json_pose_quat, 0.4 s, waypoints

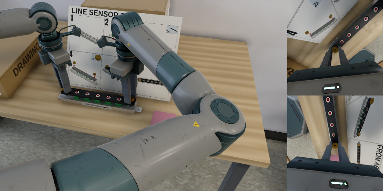R 579 -411 60, 0 0 -100, 87 -49 0, 24. L 632 -173 59, 0 -1 -100, -77 -64 0, 25. Camera 11 -455 604, 73 0 -69, 0 -100 1
{"right": {"position": [0.579, -0.411, 0.060], "rotation": [0.001, -0.864, -0.503, 0.001], "gripper": 0.024}, "left": {"position": [0.632, -0.173, 0.059], "rotation": [0.003, 0.906, -0.422, 0.001], "gripper": 0.025}}

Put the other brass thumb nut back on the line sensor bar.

{"right": {"position": [0.579, -0.412, 0.059], "rotation": [0.003, -1.000, 0.003, 0.001], "gripper": 0.000}, "left": {"position": [0.632, -0.174, 0.058], "rotation": [-0.001, 0.566, -0.825, 0.002], "gripper": 0.000}}
